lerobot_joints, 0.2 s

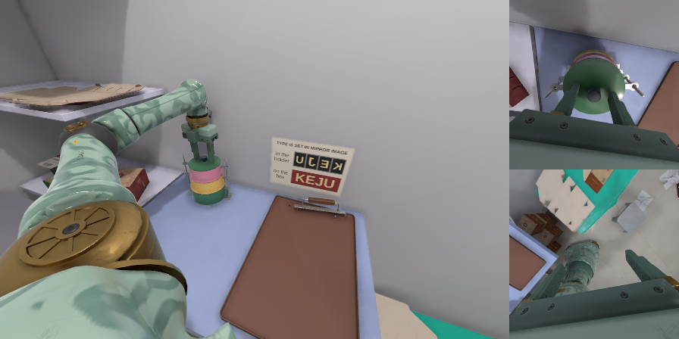R joints 124 57 -91 118 -113 126 -162, 405 -249 269, 0 0 -100, 0 -100 0, 110. L joints 98 96 -80 80 131 -123 56, 339 661 170, 0 0 -100, 50 -87 0, 54. Torso joints 301. Base. Head 54 33. Camera 133 72 507, 49 68 -54, 81 -59 0
{"right_j1.pos": 123.9, "right_j2.pos": 56.6, "right_j3.pos": -91.4, "right_j4.pos": 117.5, "right_j5.pos": -112.7, "right_j6.pos": 125.8, "right_j7.pos": -161.5, "right_grip.pos": 100, "left_j1.pos": 98.0, "left_j2.pos": 95.5, "left_j3.pos": -80.1, "left_j4.pos": 79.6, "left_j5.pos": 131.1, "left_j6.pos": -122.7, "left_j7.pos": 56.4, "left_grip.pos": 49, "t1.pos": 300.7, "forward.pos": 0.0, "left.pos": 0.0, "turn_left.pos": 0.0, "pan.pos": 53.9, "tilt.pos": 33.0}

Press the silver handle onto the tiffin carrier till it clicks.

{"right_j1.pos": 123.9, "right_j2.pos": 56.6, "right_j3.pos": -91.4, "right_j4.pos": 117.5, "right_j5.pos": -112.7, "right_j6.pos": 125.8, "right_j7.pos": -161.5, "right_grip.pos": 100, "left_j1.pos": 98.0, "left_j2.pos": 95.5, "left_j3.pos": -79.8, "left_j4.pos": 79.6, "left_j5.pos": 131.4, "left_j6.pos": -123.2, "left_j7.pos": 56.7, "left_grip.pos": 49, "t1.pos": 300.7, "forward.pos": 0.0, "left.pos": 0.0, "turn_left.pos": 0.0, "pan.pos": 53.9, "tilt.pos": 33.0}
